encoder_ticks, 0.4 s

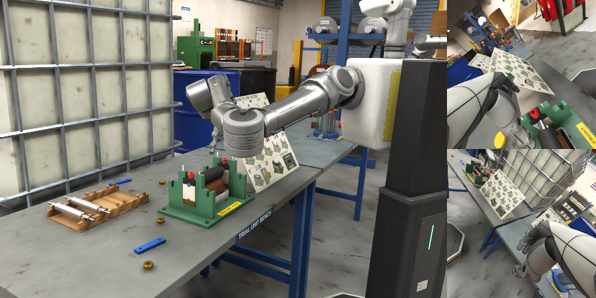R joints 81 123 -73 127 136 -58 -40, 407 -448 351, 0 0 -100, 57 82 0, 34, tips 14 26 134, 25 76 136, 7 76 136, -11 76 131. L joints -35 69 42 131 110 -75 -39, 337 469 195, 0 -6 -100, -54 84 -5, 73, tips 9 10 133, 16 -112 134, 7 -47 83, -11 -44 71. Torso joints 718. Base. Camera -851 1033 539, 87 -41 -26, -42 -91 2
2964,3450,1223,3491,3591,1384,1594,34,14,26,134,25,76,136,7,76,136,-11,76,131,1655,2834,2523,3537,3299,1196,1603,73,9,10,133,16,-112,134,7,-47,83,-11,-44,71,718,0,0,2048

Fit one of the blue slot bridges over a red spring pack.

2964,3450,1223,3491,3591,1384,1594,34,15,26,134,25,76,136,7,76,136,-11,76,131,1639,2827,2569,3526,3325,1165,1589,56,11,-3,134,16,-101,135,7,-47,81,-11,-43,71,718,0,0,2048
